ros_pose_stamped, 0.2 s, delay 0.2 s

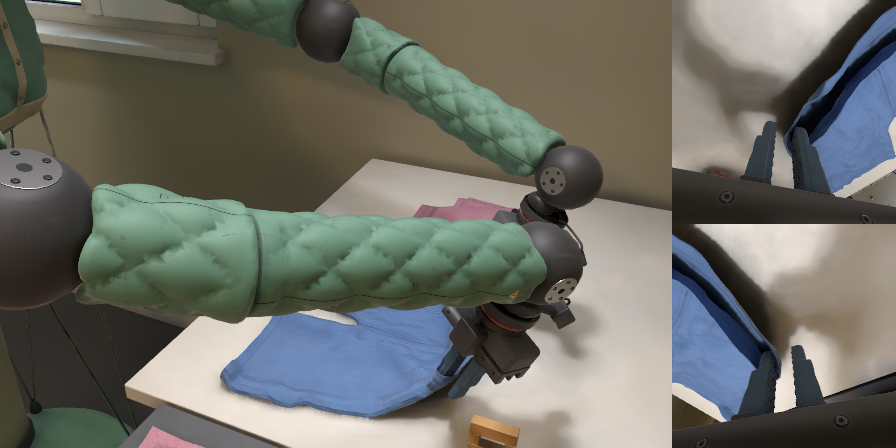R 881 -124 64, -37 6 -93, 65 -69 -30, 17. L 919 117 65, -37 6 -93, -84 -44 31, 17. Base. Camera 903 -763 622, -23 85 -47, 96 26 0
right_pose: {position: {x: 0.8806, y: -0.1238, z: 0.0641}, orientation: {x: -0.906, y: -0.378, z: 0.161, w: 0.100}}
right_gripper: {position: 0.0168}
left_pose: {position: {x: 0.9194, y: 0.1167, z: 0.0645}, orientation: {x: 0.832, y: -0.522, z: -0.175, w: 0.074}}
left_gripper: {position: 0.0170}
base: {forward: 0.0000, left: 0.0000, turn_left: 0.000}

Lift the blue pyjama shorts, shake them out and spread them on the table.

right_pose: {position: {x: 0.8661, y: -0.1246, z: 0.0939}, orientation: {x: -0.943, y: -0.314, z: 0.111, w: 0.017}}
right_gripper: {position: 0.0263}
left_pose: {position: {x: 0.8962, y: 0.1194, z: 0.1131}, orientation: {x: 0.872, y: -0.479, z: -0.099, w: 0.003}}
left_gripper: {position: 0.0349}
base: {forward: 0.0001, left: 0.0000, turn_left: 0.000}
